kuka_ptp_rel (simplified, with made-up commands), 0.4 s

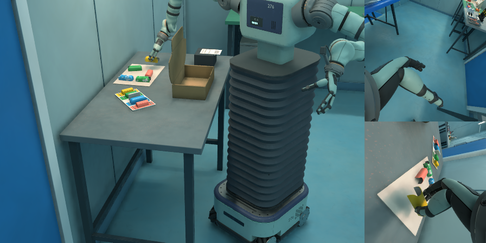R joints -7 104 -78 84 59 54 -29, 160 -679 62, 25 -42 -87, 86 51 0, 24, tips 12 19 104, 18 56 105, 3 56 105. L joints -30 66 27 134 71 -74 143, 357 422 238, 59 -52 -61, -31 -85 42, 81, tips 13 10 103, 18 -89 104, 3 -89 105. Torso joints 319. Base. Camera 1573 1087 876, -60 -65 -47, -73 69 -2

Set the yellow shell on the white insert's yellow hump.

R: PTP_REL {A1 6.77, A2 2.18, A3 5.84, A4 4.37, A5 -11.36, A6 -9.74, A7 7.95}
R: GRIP(8.8)
R: SET_thumb({thumb_x 0.5, thumb_y 0.9, thumb_z -0.2})
R: SET_index({index_x 0.0, index_y -1.0, index_z -0.1})
R: SET_middle({middle_x 0.0, middle_y -1.3, middle_z -0.3})
L: PTP_REL {A1 -0.03, A2 0.01, A3 0.04, A4 0.12, A5 -0.02, A6 -0.08, A7 0.12}
